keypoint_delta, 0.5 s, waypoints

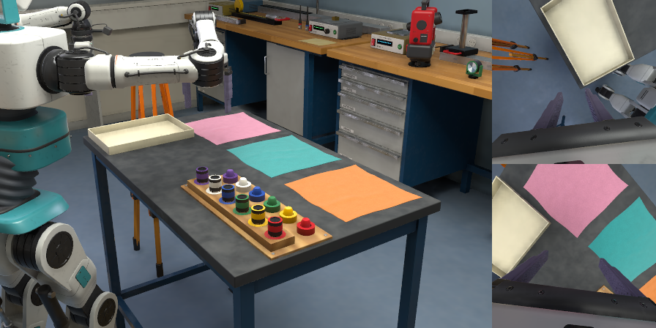R -128 513 1697, 0 100 0, 91 0 -41, 128. L -541 499 1869, 0 100 0, 19 0 -98, 56. Base. Camera 628, -1 39 92, 100 2 0

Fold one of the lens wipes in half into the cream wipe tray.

R499500502500500499500500499 L499500500500500501500500501 B505500477
